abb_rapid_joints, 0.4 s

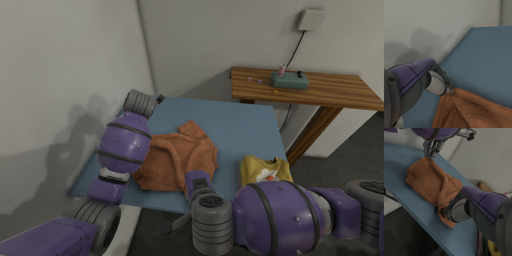R joints 73 25 -99 127 4 -92 87, 341 33 42, 8 2 -100, 96 27 8, 0, tips 13 53 120, 23 50 126, 3 47 125, -13 47 122. L joints 46 7 -7 93 -23 -103 64, 528 277 51, -1 -5 -100, -38 -92 5, 0, tips 16 -39 125, 22 -53 126, 4 -48 126, -13 -47 122. Torso joints 459. Base. Head 8 48. Camera 152 11 544, 66 9 -74, 14 -99 0
T_ROB_R: MoveAbsJ [72.9,24.8,-98.7,127.4,4.3,-91.5,87.1], vmax, fine, tool0;
T_ROB_R: g_MoveTo 0.0;
T_ROB_R: Set_thumb [13.2,52.7,120.2];
T_ROB_R: Set_index [22.7,50.2,125.7];
T_ROB_R: Set_middle [3.1,47.2,125.5];
T_ROB_R: Set_ring [-12.7,47.3,121.7];
T_ROB_L: MoveAbsJ [46.2,7.0,-6.5,92.8,-23.4,-102.9,64.1], vmax, fine, tool0;
T_ROB_L: g_MoveTo 0.0;
T_ROB_L: Set_thumb [15.7,-38.9,125.3];
T_ROB_L: Set_index [21.7,-52.8,126.2];
T_ROB_L: Set_middle [4.4,-48.1,126.3];
T_ROB_L: Set_ring [-12.7,-46.8,121.9];
Set_torso [459.4];
Set_base [0.0,0.0,0.0];
Set_head [8.0,47.9];

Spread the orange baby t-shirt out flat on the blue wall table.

T_ROB_R: g_MoveTo 0.4;
T_ROB_R: Set_thumb [20.7,82.5,98.8];
T_ROB_R: Set_index [17.7,22.2,109.8];
T_ROB_R: Set_middle [5.9,33.9,117.9];
T_ROB_R: Set_ring [-12.7,47.5,121.7];
T_ROB_L: MoveAbsJ [44.2,13.4,-10.5,99.3,-17.4,-97.9,57.0], vmax, fine, tool0;
T_ROB_L: Set_thumb [22.0,-85.3,96.6];
T_ROB_L: Set_index [18.1,-25.0,110.9];
T_ROB_L: Set_middle [5.3,-33.3,116.8];
T_ROB_L: Set_ring [-12.7,-47.4,121.8];
Set_base [0.1,0.0,0.0];
